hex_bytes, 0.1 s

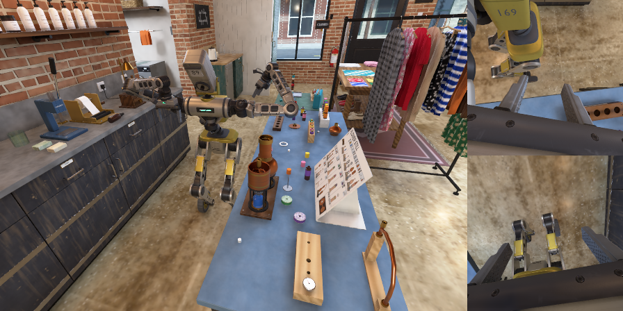R -378 470 1199, 0 100 0, -97 0 25, 110. L 135 439 1520, -44 85 28, 55 0 83, 53. Base. Camera 751, -2 51 86, 100 4 0

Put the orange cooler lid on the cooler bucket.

8008008008008008000007A491986D7897FB8B783A800800800
